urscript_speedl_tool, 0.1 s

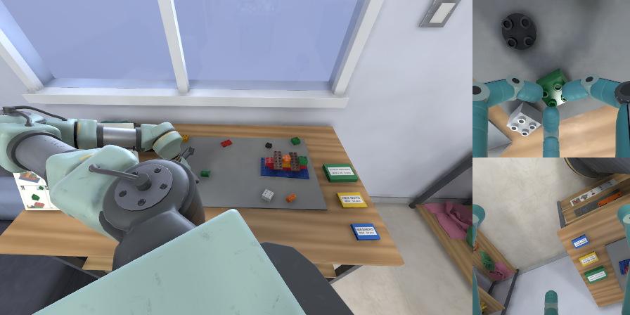R 425 228 -8, 0 100 0, -51 0 86, 142, tips 0 -82 147, 71 41 147, -71 41 147. L -200 582 405, 0 100 0, 100 0 4, 23, tips 0 21 132, 16 -9 132, -16 -10 132. Base. Head 59 46. Camera 611, 0 72 69, 100 0 0

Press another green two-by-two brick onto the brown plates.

speedl(in_tool([0.000, 0.000, 0.000, 0.00, 0.00, 0.00]), a=5) # right
rq_move(0) # right
set_thumb([0.000, 0.000, 0.000]) # right
set_index([0.000, 0.000, 0.000]) # right
set_middle([0.000, 0.000, 0.000]) # right
speedl(in_tool([0.001, 0.000, -0.090, 0.00, 0.00, 0.00]), a=5) # left
rq_move(241) # left
set_thumb([0.000, -0.010, 0.000]) # left
set_index([-0.010, 0.000, -0.010]) # left
set_middle([0.000, 0.000, 0.000]) # left
set_base([0.000, 0.000, 0.00])
set_head([0.00, 0.00])
